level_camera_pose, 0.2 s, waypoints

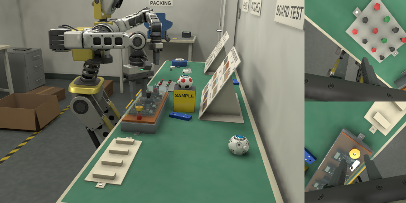R -52 344 1045, 0 100 0, -78 0 -63, 40. L 24 352 1709, 0 100 0, 32 0 -95, 30. Base. Camera 1291, 0 33 94, 100 0 0
R487586511500600500422500437040 L506588677500600500532500405030 B500500500

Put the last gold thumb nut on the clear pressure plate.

R487586511500600500422500438040 B501500499
